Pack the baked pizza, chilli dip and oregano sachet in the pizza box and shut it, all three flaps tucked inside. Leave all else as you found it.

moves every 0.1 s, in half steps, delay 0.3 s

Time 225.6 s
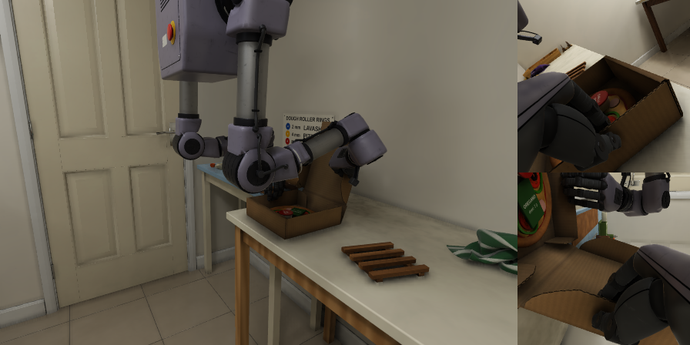C512 R571556479551560562431486571000t514540623i521552625m505552625r489553621l470557609e492535402 L509584507500597474464524590000t523457623i521446625m505449626r489451621l472452609e438535498

Lt500499500i500500499m500501500r500501500l500499500
Lt500501500i500499500m500499500r500499500
Ll500499500
Lt500499499i500499500m500499499r500499500l500499500
Lt500499499i500499500m500498500r500498500l500499500
Lt499503499i500495500m500495500r500495500l499495500
Lt495509500i501492500m500490500r499489500l498490500
L500500500t492514501i501490500m500488500r499490500l497486500
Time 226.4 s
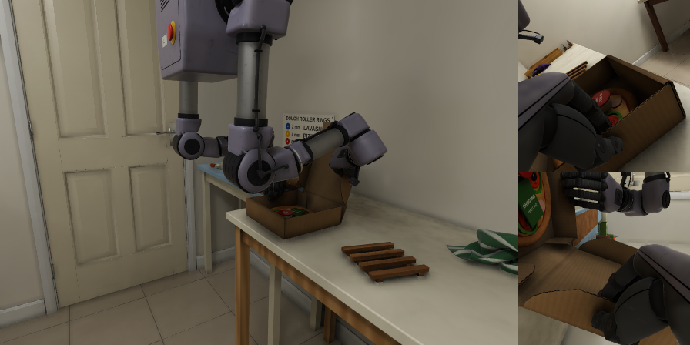C512 R571556479551560562431486571000t514540623i521552624m505551625r489553621l470557609e492535402 L510584507500597474462524590000t523461624i521444625m505447625r489449621l471450609e438535498

Lt491518500i501489500m500487500r499487500l497486500
Lt495512501i501491500m500490500r499489501
Lt499505500r499491501l498491500
Rt509535480i498477487m500486492 Lt501499501
Lt501498500
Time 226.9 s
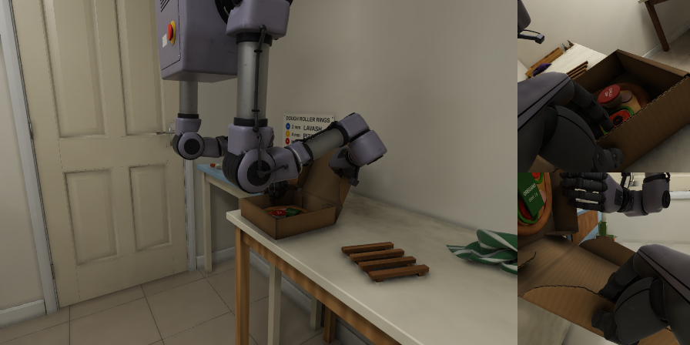C512 R571556479550560562431485571000t515540623i521552624m505552625r489553621l470557609e492535402 L510584507500597474462524589025t516474624i522434625m505434625r488437621l469437609e438535498

L500484500r500499500
L500458500l500499500
L501440506497498501500
L503438514495494504500
L506444531489488505500
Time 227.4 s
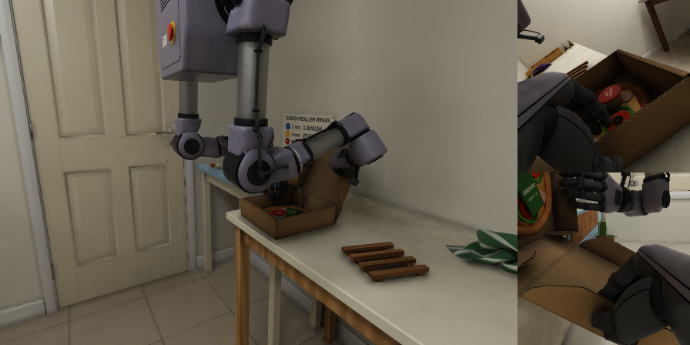C512 R571556479550560562431485571000t515540623i521552624m505552625r489553621l470557609e492535402 L510581507500597474462524589035t515478624i523428625m505428625r487428622l467428609e438535498

L509452544483482508500
L510460557478476512500
L511464563474474514500
L511464563474472514500
Ri498476486r500497499 L511464563475472512500
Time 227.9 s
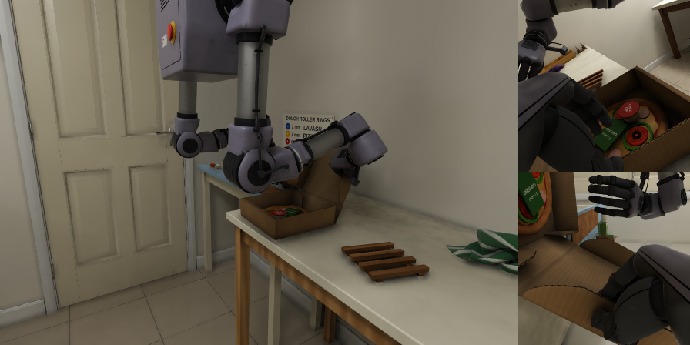C512 R571556479550560562431485571000t515540623i521552624m505552625r489553621l470557609e492535402 L511567513499594466452530583035t515478624i523428625m505428625r487428622l467427609e433533515

L512466561475472512500
L514466555475472512500
L519464551477472513500
L520466545477472513500
L525466538475472512500
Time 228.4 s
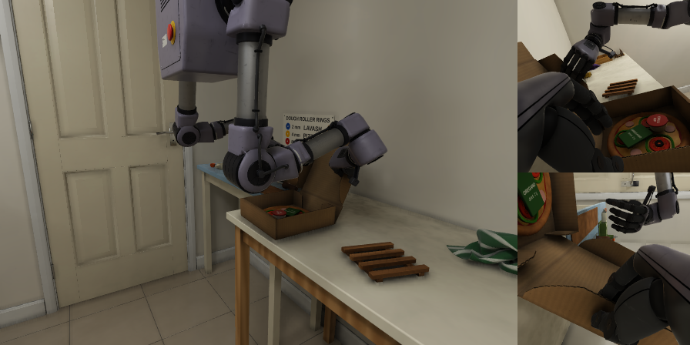C512 R571556479550560562431485570000t515540623i521552624m505552625r489553621l470557609e492535402 L514558527499585447433538563035t515478624i523428625m505428625r487428622l467427609e428526534

L528466533474472514500
L529466529474472514500
L529466525477474513500
Rt508535481r500496499 L529466525477474513500
L532466524475472512500
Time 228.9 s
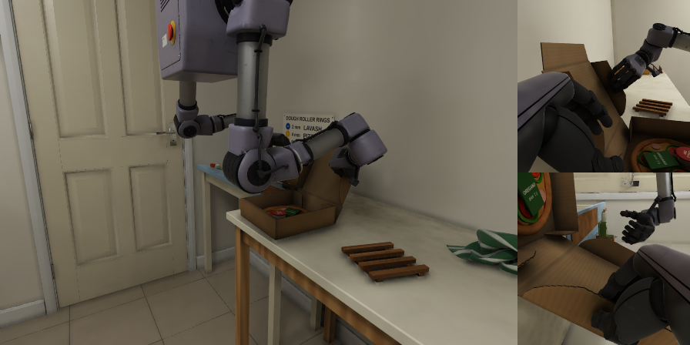C512 R571556479550560562431485571000t515540623i521552624m505552625r489553621l470557609e492535402 L520548537504572430415540535035t515478624i523428625m505428625r487428622l467427609e427519545

L532466524475472512500
L531466521475472512500
Rr500495498 L535464519477472513500
L537466513475472515500
L540464508474472514500
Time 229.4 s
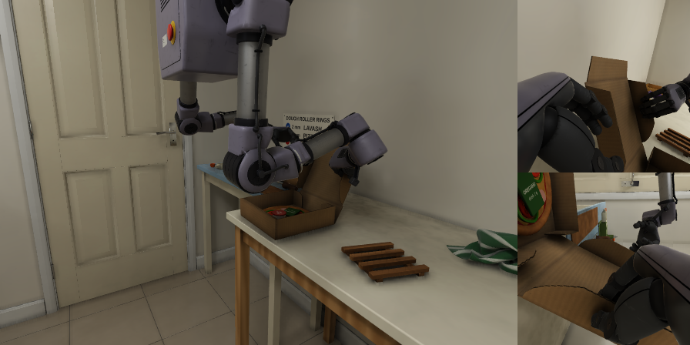C512 R571556479550560562431485571000t515540623i521552624m505551625r489552622l470557609e492535402 L529538544516554418405532503035t515478624i523428625m505428625r487428622l467427609e427516549

L542466502475472512500
L547466495477472513500
L549466492477472513500
L551464489475472512500
L551464489475472512500
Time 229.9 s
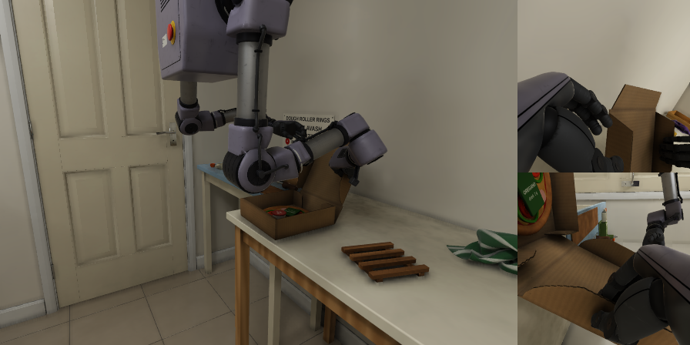C512 R571556479550560562431485571000t515540623i521552624m505551625r489552622l470557609e492535402 L539529546530540413405519476035t515478624i523428625m505428625r487428622l467427609e428517548

L540472491481476511500
L522486496
L506496499
hold
hold
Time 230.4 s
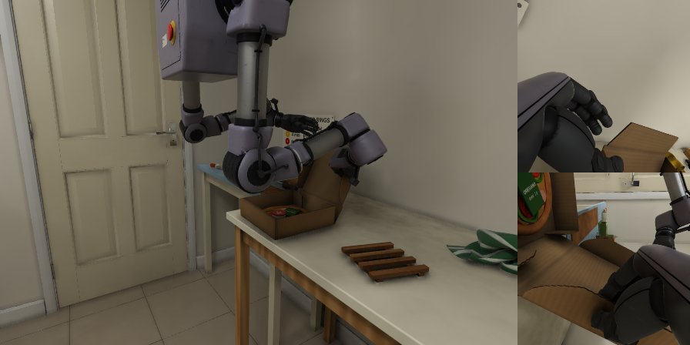C512 R571556479550560562431485571000t515540623i521552624m505551625r489552622l470557609e492535402 L552520544547526416413501451035t515478624i523428625m505428625r487428622l467427609e435525538

hold
hold
L498502499
Rt508534481i498475485
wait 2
L524510497494502508500
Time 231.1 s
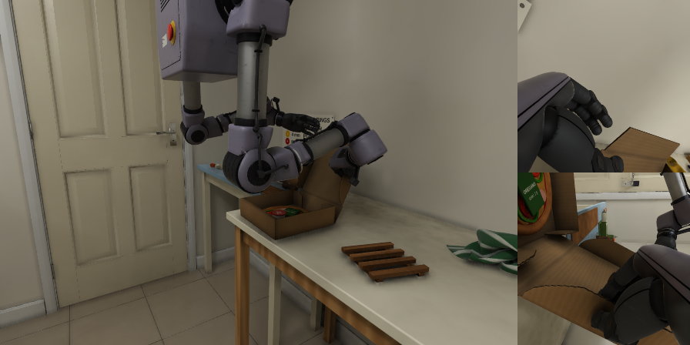C512 R571556479550560562431485571000t515540623i521552624m505551625r489552622l470557609e492535402 L553520544548526416413501451035t515478624i523428625m505428625r487428622l467427609e435525537

L544518491489504517500
L556520485488506518500
L549516480492504516500
L538510473495502511500
L532506464
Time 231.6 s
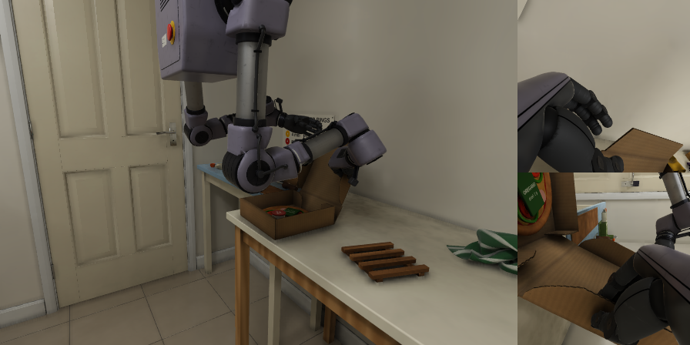C512 R571556479550560562431485571000t515540623i521552624m505551625r489552622l470557609e492535402 L558522542544525414412492453035t515478624i523428625m505428625r487428622l467427609e446528533

L526502457
L522500460
L515498474
hold
hold
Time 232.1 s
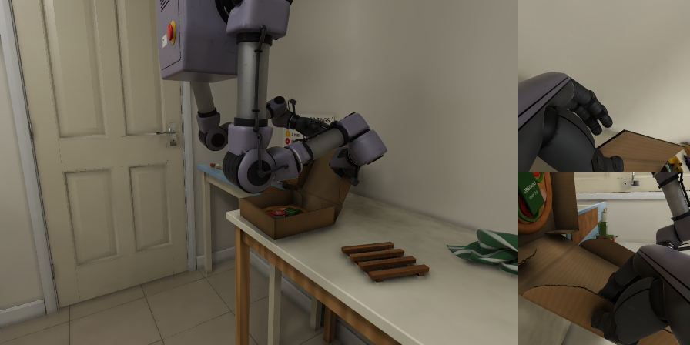C512 R571556479550560562431485571000t515540623i521552624m505551625r489552622l470557609e492535402 L567524534541525412412485454035t515478624i523428625m505428625r487428622l467427609e458531522

Lt500499500i500502500m500502500r500502500l500502500
Rt507534482m500486491r500495498 Lt500496500i500505500m500505500r501506500l501505500
Lm500505500
Lt500496500i500505500m500505500r501506500l501505500
Lt500496500i500505500m500505500r501506500l501505500
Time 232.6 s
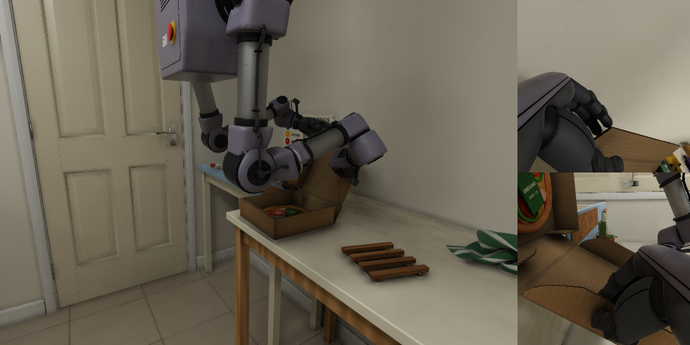C512 R571556479550560562431485571000t515540623i521552624m505551625r489552622l470557609e492535402 L568524532541525413412485454034t515478624i523429625m505429625r487429622l467428609e459531520

Li500505500m500505500r501506500l501505500
Lt500496500i500505500m500505500r501506500l501505500
Lt500496500i500505500m500505500r501506500l501505500
Lt500496500i500505500m500505500r501506500l501505500
Lt500496500i499505500m500505500r501506499l501505500
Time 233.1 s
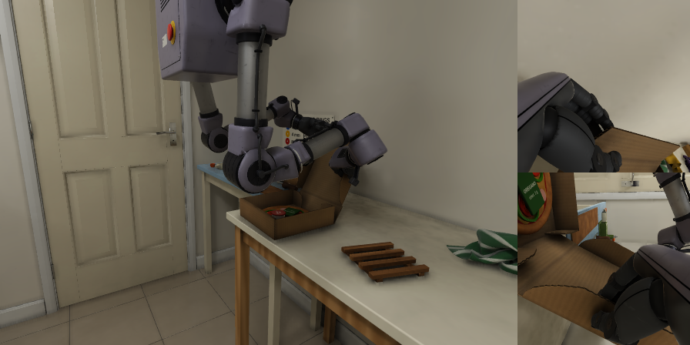C512 R571556479550560562431485571000t515540623i521551624m505551625r489552622l470557609e492535402 L568524532541525413412485454021t515472624i522436625m505437625r488438622l468436609e459531520

Lt500496500i499506500m500506500r501506499l501505500
Lt500496500i499506500m500506500r500501499l501505500
Rr500494497 Lt500496500i499506500m500505500l501505500
Lt500496500r500499500
L500500500501500498500t500495500m500501499
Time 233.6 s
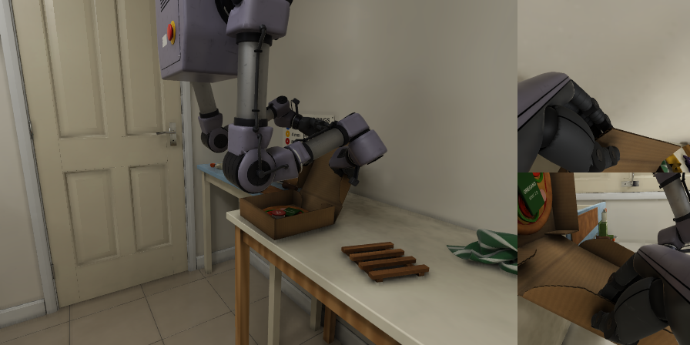C512 R571556479550560562431485570000t515540623i521551624m505551625r489552622l470557609e492535402 L568524532541525413412485454006t515466624i521445626m505445626r489446622l470444610e459531520

L497500498508500488500t500493498i499506498m500504498l500502500
L495500497514500476500t502477490i499515494m500508496r500503499l501504500
L493502496516500470500t505464480i498523488m500513493r500505498
L492502494517500468500t506461476i498526486m500514492r500506498
L492500494519500469500t506461477i498528486
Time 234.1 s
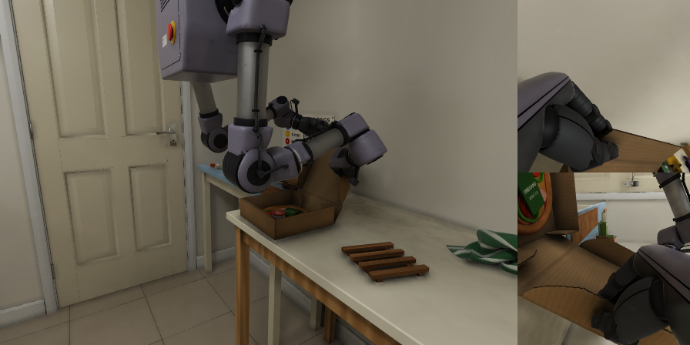C512 R571556479550560562431485570000t515540623i521551624m505551625r489552621l470557609e492535402 L568524532543526413412491454000t515462624i521448626m505448626r489446622l471448610e457532520

L492502494520500467500i498528485
L492502494518500466500t506463478i498529485m500514493r500503499
L491504496517500468500t506462477
L491504496519502469500
L492504494519502469500
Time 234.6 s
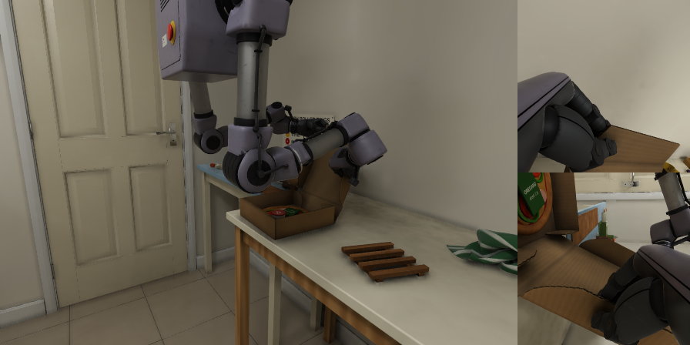C512 R571556479550560562431485570000t515539623i521551624m505551625r489552621l470557609e492535402 L566524530550526418414524455000t515460623i521448626m505449625r489450620l472452610e450532520

L490504493517502468500
L490506493518502466500
L490508493520500467500
L492508494520500467500
L492508494519502469500
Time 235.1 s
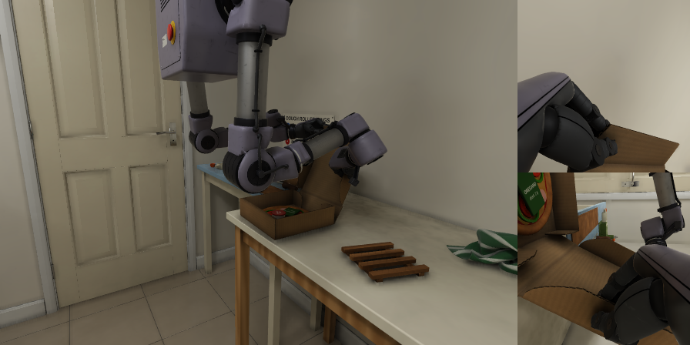C512 R571556479550560562431485570000t515539623i521551624m505551625r489552621l470557609e492535402 L564524530556524421423551461000t516460623i521448626m505450626r489451620l472452610e447532522

L492506494518502466500
L492506494518502466500
L492508494520500467500
L493510496520500467500
L493510496517502471500
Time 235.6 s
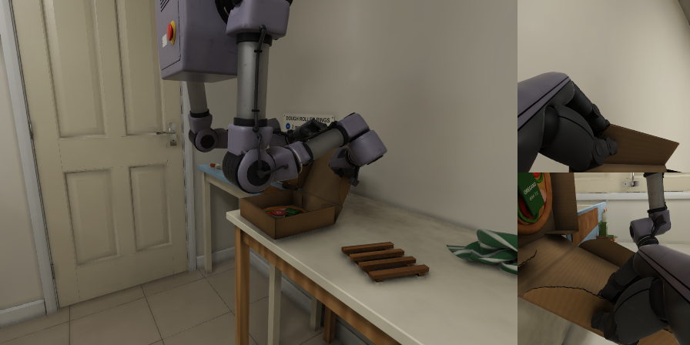C512 R571556479550560562431485570000t515539623i521551624m505551625r489552621l470557609e492535402 L562526528563519425442576471000t516460623i521448626m505450626r489452620l472452610e446531525

L495506497511502481500t505462477i498530484m500512493
L499502497r500502499
hold
hold
L503498499494502513500t503470485i498523489m500508495
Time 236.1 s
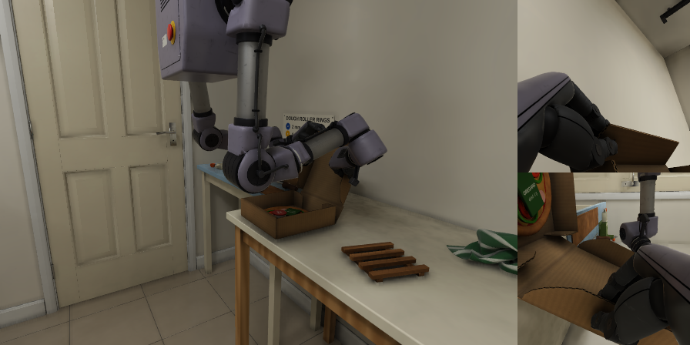C512 R571556479550560562431485571000t515539623i521551624m505551625r489552621l470557609e492535402 L561527528567513427464592483000t516460624i521448626m505451625r489452620l472452610e450530527

L506496502486502524500t501489496i499508497m500503498
L506494502481500531500t500501500i500499500m500500499r500499500
L506494502482500534500m500500499l500499500
L506496502482500534500t500501500m500500499r500499500l500498500
L508496503482500534500t500501500i500500499m500500499r500499500
